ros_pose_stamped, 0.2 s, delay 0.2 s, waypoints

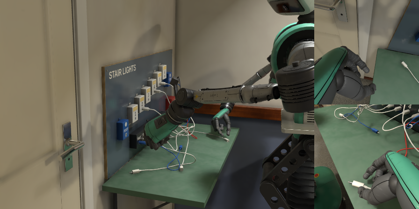R 313 -418 834, -38 45 -81, 77 64 0, 9, tips 15 29 124, 16 63 125, 6 43 73, -10 40 66, -21 39 59. L 440 270 1001, 11 -60 -80, -88 -43 21, 14, tips 15 -26 125, 15 -67 125, 7 -43 74, -10 -40 66, -21 -39 59. Base. Camera 102 1349 1389, 29 -93 -23, -95 -30 1
right_pose: {position: {x: 0.3132, y: -0.4183, z: 0.8338}, orientation: {x: -0.404, y: -0.861, z: -0.131, w: 0.279}}
right_gripper: {position: 0.0088}
right_thumb: {thumb_x: 0.0152, thumb_y: 0.0291, thumb_z: 0.1238}
right_index: {index_x: 0.0156, index_y: 0.0625, index_z: 0.1246}
right_middle: {middle_x: 0.0062, middle_y: 0.0433, middle_z: 0.0734}
right_ring: {ring_x: -0.0097, ring_y: 0.0400, ring_z: 0.0657}
right_little: {little_x: -0.0213, little_y: 0.0388, little_z: 0.0592}
left_pose: {position: {x: 0.4401, y: 0.2699, z: 1.0007}, orientation: {x: 0.821, y: -0.473, z: 0.205, w: 0.245}}
left_gripper: {position: 0.0144}
left_thumb: {thumb_x: 0.0149, thumb_y: -0.0259, thumb_z: 0.1246}
left_index: {index_x: 0.0150, index_y: -0.0673, index_z: 0.1253}
left_middle: {middle_x: 0.0066, middle_y: -0.0434, middle_z: 0.0742}
left_ring: {ring_x: -0.0096, ring_y: -0.0399, ring_z: 0.0664}
left_little: {little_x: -0.0215, little_y: -0.0392, little_z: 0.0592}
base: {forward: 0.0000, left: 0.0000, turn_left: 0.000}

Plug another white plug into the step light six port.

right_pose: {position: {x: 0.3051, y: -0.4083, z: 0.8126}, orientation: {x: -0.406, y: -0.862, z: -0.129, w: 0.276}}
right_gripper: {position: 0.0112}
right_thumb: {thumb_x: 0.0152, thumb_y: 0.0281, thumb_z: 0.1248}
right_index: {index_x: 0.0151, index_y: 0.0650, index_z: 0.1255}
right_middle: {middle_x: 0.0062, middle_y: 0.0431, middle_z: 0.0747}
right_ring: {ring_x: -0.0097, ring_y: 0.0399, ring_z: 0.0665}
right_little: {little_x: -0.0211, little_y: 0.0389, little_z: 0.0595}
left_pose: {position: {x: 0.4401, y: 0.2698, z: 1.0007}, orientation: {x: 0.824, y: -0.468, z: 0.203, w: 0.246}}
left_gripper: {position: 0.0152}
left_thumb: {thumb_x: 0.0149, thumb_y: -0.0259, thumb_z: 0.1247}
left_index: {index_x: 0.0149, index_y: -0.0670, index_z: 0.1252}
left_middle: {middle_x: 0.0065, middle_y: -0.0441, middle_z: 0.0741}
left_ring: {ring_x: -0.0096, ring_y: -0.0399, ring_z: 0.0666}
left_little: {little_x: -0.0210, little_y: -0.0396, little_z: 0.0584}
base: {forward: 0.0001, left: 0.0000, turn_left: 0.001}
